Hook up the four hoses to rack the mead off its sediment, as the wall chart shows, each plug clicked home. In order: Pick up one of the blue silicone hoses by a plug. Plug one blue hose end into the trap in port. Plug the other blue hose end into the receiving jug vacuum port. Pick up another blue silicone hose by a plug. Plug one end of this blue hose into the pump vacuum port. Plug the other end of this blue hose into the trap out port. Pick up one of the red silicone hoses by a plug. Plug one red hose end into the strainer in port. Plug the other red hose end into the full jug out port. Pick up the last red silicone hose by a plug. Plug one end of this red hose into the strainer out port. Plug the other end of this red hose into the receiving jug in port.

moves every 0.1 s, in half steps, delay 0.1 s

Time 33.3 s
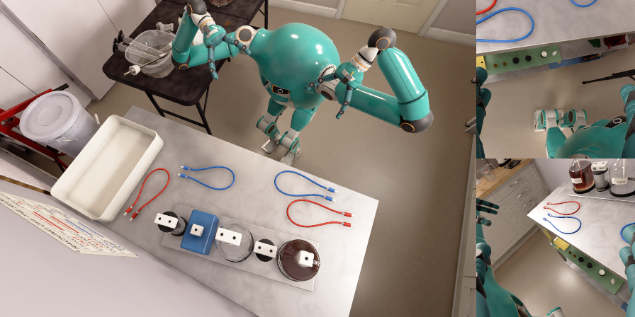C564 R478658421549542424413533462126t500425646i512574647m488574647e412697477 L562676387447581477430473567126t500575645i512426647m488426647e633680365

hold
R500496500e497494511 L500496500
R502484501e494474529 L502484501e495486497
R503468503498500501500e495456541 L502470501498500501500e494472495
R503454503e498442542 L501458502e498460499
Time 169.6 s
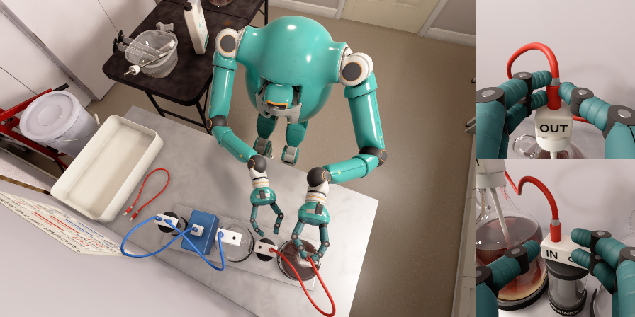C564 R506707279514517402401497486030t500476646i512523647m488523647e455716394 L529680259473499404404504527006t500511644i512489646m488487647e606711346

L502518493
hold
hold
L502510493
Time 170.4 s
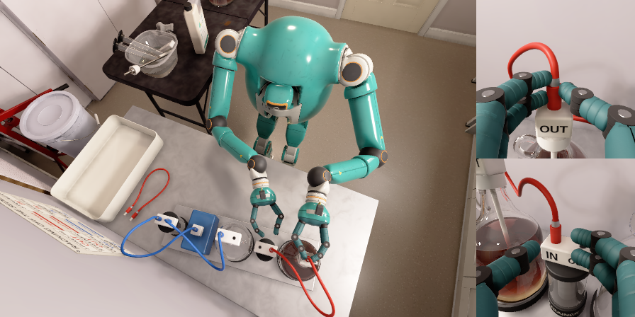C564 R506706279514516402401497486030t500476646i512523647m488523647e455715394 L529680258473502404404504527006t500511644i512489646m488487647e606711345

hold
hold
hold
R489510522502506501500t500505500i500495500m500495500 L501502496i500534478m500537477
R477516547503512505500t500506500i500494500 L499504496t500469479i500526485m500528484
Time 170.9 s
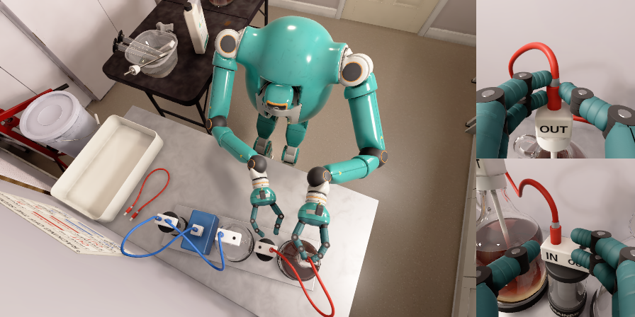C564 R506706279513516402401497486030t500476646i512523647m488523647e455715394 L529680258473502404404504527006t500511644i512489646m488487647e606710345

R474520565503518512500m500495500e490536540 Lt500490495i500507496m500510495
R474522573500524516500t500506500i500494500m500494500e497538544 Lt500507501i500494500m500496499
R465522580502528514500t500506500i500494500m500495500 L499502496t500510502i500492501m500494500
R455520587503532510500t500506500i500494500m500495500 L499502498t500511502i500492501m500494500
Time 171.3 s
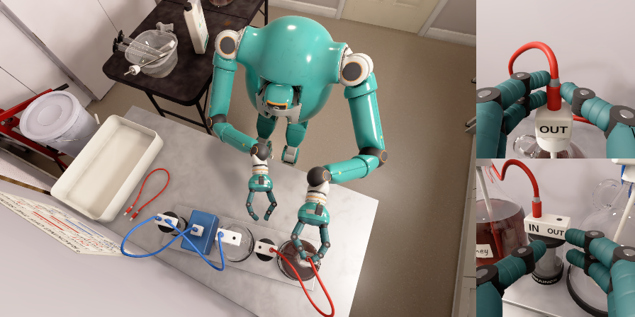C564 R498710297494518402401487504015t500484646i512515647m488516647e453725405 L529680258473502404404504527015t500516645i512485646m488484646e606710345

R447518587504536507500t500505500i500495500m500494500e510540551 L501500510
R441514582505538503500t500506497i500495498m500495498e510532545 L505498528t500502500i500498500m500498500e514502505
R437510575503538497500t500517491i500486494m500486494e513528540 L513498540t500499500e522506511
R435508567502538493500t500501500i500499500m500498500e514524536 L518500551502500499500i500501500m500501500e525510516
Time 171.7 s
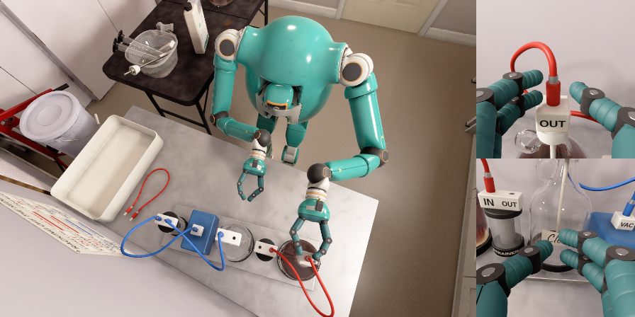C564 R487713313471520407405484526003t500490645i512510646m488511646e455731413 L530680262473502404404504527026t500522646i512480647m488480647e607710346

R434506561504538491500t500496502e514520529 L525498562510500497500e530500513
R434502555503536487500e514516523 L533498568521502494500t500504500i500496500m500496500e535488505
R435502551502536485500t500496502e515512519 L540500564529502492500t500508500i500492500m500492500e537476498
R434502547504536482500e514510515 L544504555532502489500e536470495
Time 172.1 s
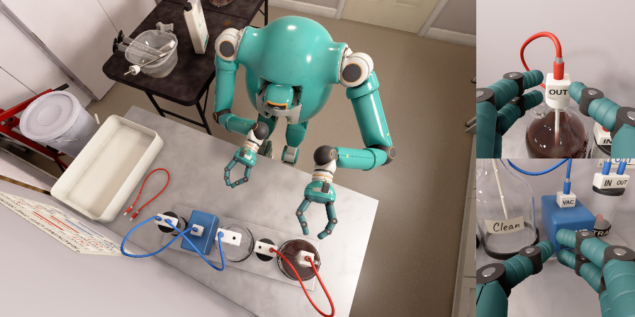C564 R471714326449525418414491551002t500490645i512509647m488509646e457736420 L536679276472513405404504528027t500523646i512479647m488479647e614710348

R433502543504534482500m500501500e511506511 L545504546534504489500e531466494
R430504539504532482500e524510512 L544506540534504489500e527466493
R426502534505532480500e542512511 L541504539534502489500e522466490
R423504531505532480500e553510504 L541504537535502491500e518466489
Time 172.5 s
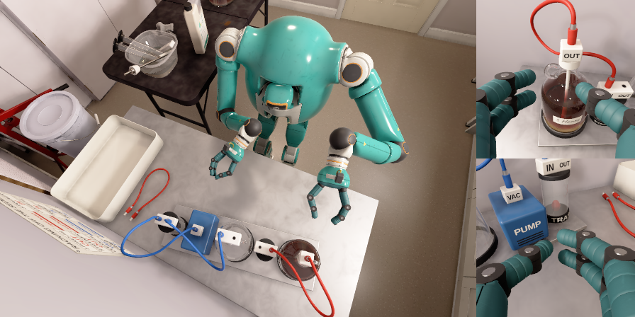C564 R453714336433538436432502573004t500489646i512510647m488510646e463739424 L547681287473542413405504532039t500529646i512472647m488472647e623702347

R418506526507530480500e540502494 L543504536535502491500
R411508522509528479500e535496482 L543506536534504489500e527458493
R403508516507524480500 L543504536534504489500e543440499
R399512510509520481500 L545506538535502491500e553430506
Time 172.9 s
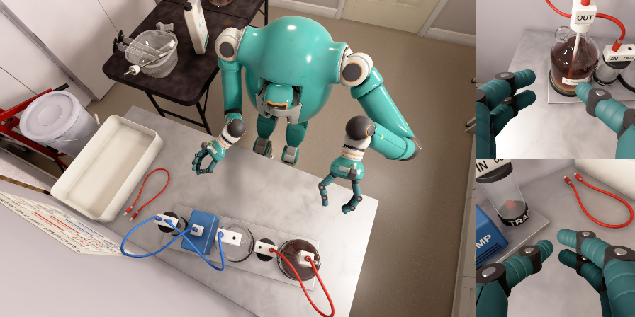C564 R436715341429551452447506585004t500489646i512510647m488510646e470739422 L556682295474562426406503535040t500529646i512472647m488472647e627696346

R394512508508512485500 L543506538531502492500e558430516
R394514508507502488500 L541506537527502491500e556434522
R395516510508494490500 L538506533521502494500e551444528
R394516508508492492500 L532504529515502496500e543456530
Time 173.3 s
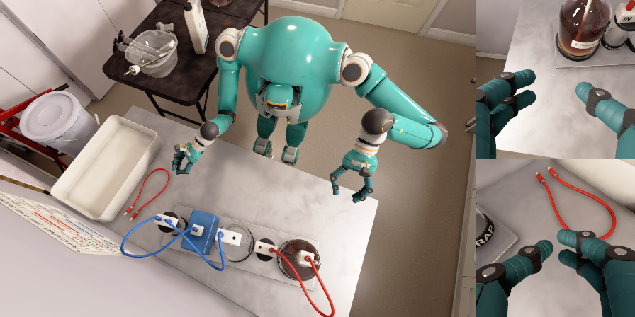C564 R412718343432561460453506588004t500489646i512510647m488510646e462736419 L566683303478577441407501536040t500529646i512472647m488472647e639681349

R397520509509490494500 L519506518510502497500e524476519
R401518508508490498500
R419534507508492500500
R441540503506496500500
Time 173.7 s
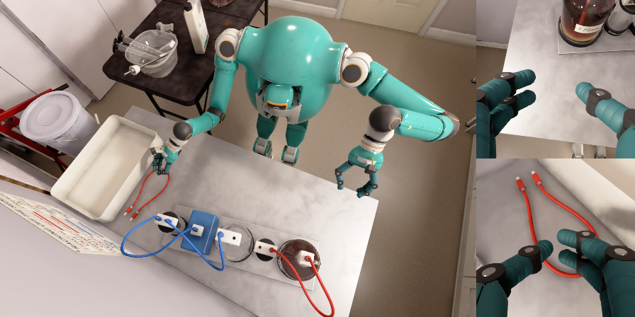C564 R388725345437567460447501585004t500489646i512510647m488510646e447733421 L569684307478581446407500537040t500529646i512472647m488472647e645675353

R468544502504498501500
R488540503
R499524502
hold
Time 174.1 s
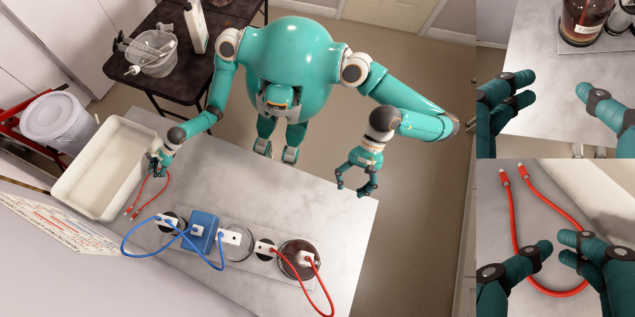C564 R384732345438567461446499584004t500489646i512510647m488510646e447734424 L569684307478581446407500537040t500529646i512472647m488472647e645675353

hold
R502502499
hold
hold
hold
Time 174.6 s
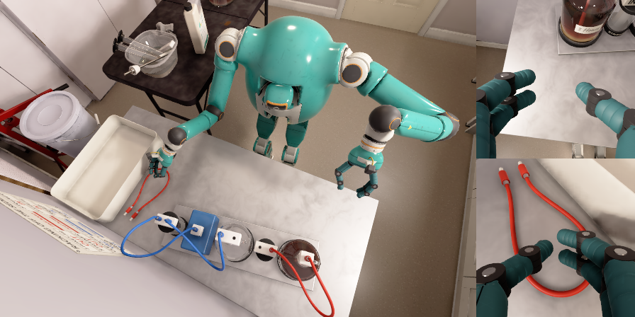C564 R384733345437567461446500584004t500489646i512510647m488510646e447735424 L569684306478581446407500537040t500529646i512472647m488472647e645675353

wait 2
R498518499
R496534499
R496540499498500501500
R496536499
R498532499
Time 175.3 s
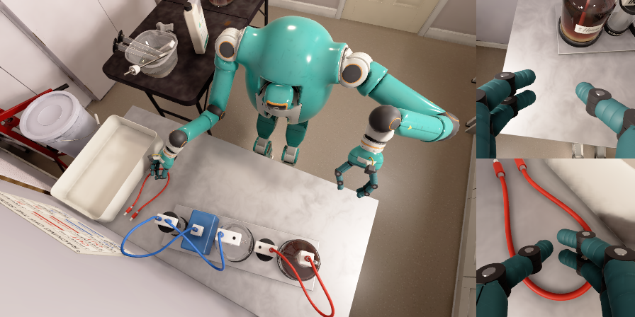C564 R383739345437567460446500584004t500489646i512510647m488510646e449736427 L569684306478581446407500537040t500529646i512472647m488472647e645675353

R500526500
hold
R500502500
R500500500
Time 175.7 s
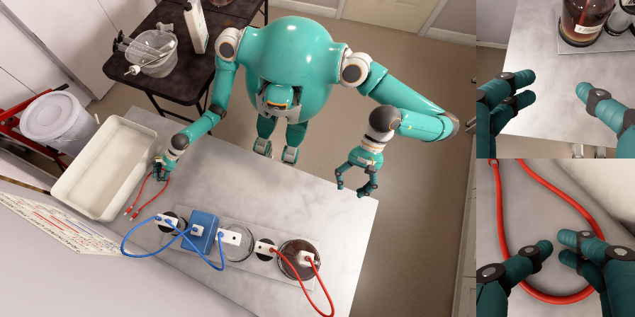C564 R383744345437567460446500584004t500489646i512510647m488510646e450737428 L569684306478581446407500537040t500529646i512472647m488472647e645675353

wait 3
R500502500
R500504500
hold
R500502500
R500502500
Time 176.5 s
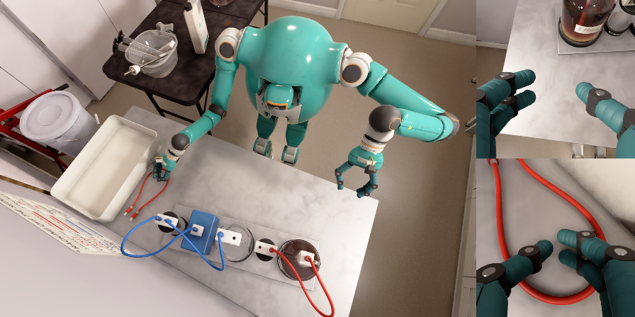C564 R383744344437567460446500584004t500489646i512510647m488510646e450737428 L569684306478581446407500537040t500529646i512472647m488472647e645675353

R500504500
hold
R500502500
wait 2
R519500503502496499500
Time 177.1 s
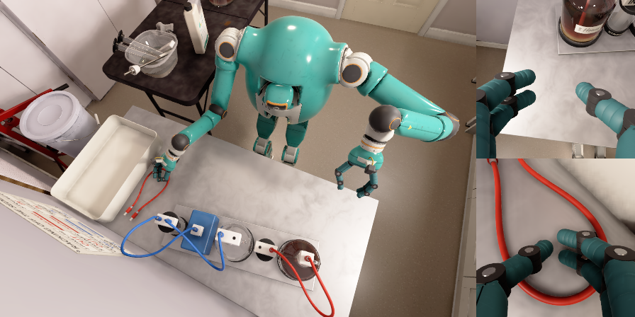C564 R383745344437567460446500584004t500489646i512510647m488510646e451737428 L569684307478581446407500537040t500529646i512472647m488472647e645675353

R539498508502492499500
R553498511503488497500
R563498510503486497500
R569500510505482497500
